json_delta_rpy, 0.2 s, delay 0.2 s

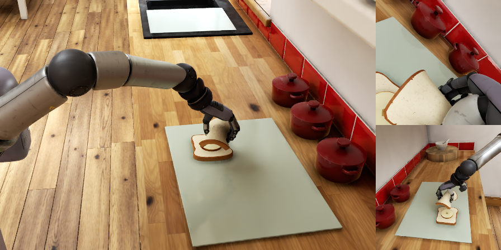R 623 -44 82, 2 5 -100, 99 -15 1, 41, tips 13 11 104, 17 65 105, 4 64 105, -10 59 102. Camera 405 -983 711, 12 84 -53, 99 -13 1

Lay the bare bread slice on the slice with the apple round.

{"arm": {"position": {"x": -2.1, "y": 9.2, "z": -14.4}, "rotation": {"roll": 0.3, "pitch": -0.1, "yaw": 0.6}, "grip": 0.50}}
